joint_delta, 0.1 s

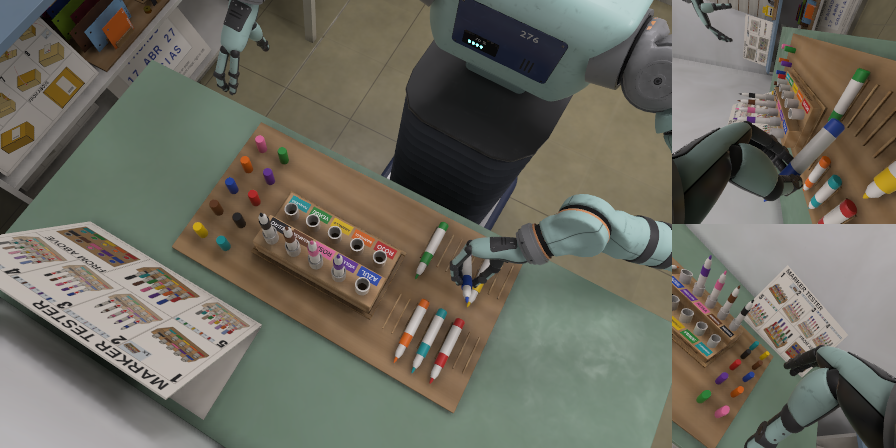R joints 81 123 -53 137 114 -71 66, 397 -339 256, 0 0 -100, 100 0 0, 81, tips 13 -10 103, 18 89 104, 3 90 105. L joints 42 66 -30 135 70 -64 4, 473 152 116, 55 4 -83, -25 96 -12, 14, tips 13 -27 105, 17 -52 105, 3 -53 105. Torso joints 187. Base. Camera 747 77 922, -28 -20 -94, -54 84 -2

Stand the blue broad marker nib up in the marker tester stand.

R500500499500500501499500 L539435469522388415561486t501491497i500506498m501504499 B500500500
